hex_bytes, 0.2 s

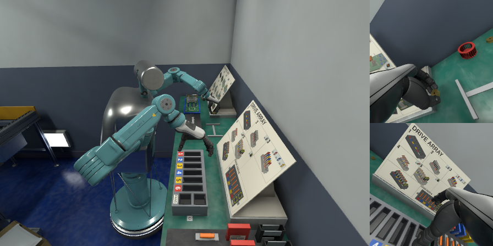R 25 460 558, 0 100 0, 98 0 -19, 96, tips 15 -12 123, 21 106 124, 4 106 125. L 190 623 1179, 1 100 0, -97 1 -25, 15, tips 15 -30 125, 24 -60 126, 6 -61 125. Base. Camera 701, -1 52 86, 100 3 0

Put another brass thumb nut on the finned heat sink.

80080080080080080000080080080080080080080080080065096F7FF8077FB5EFFF081280A7FE800800800800800800800800800
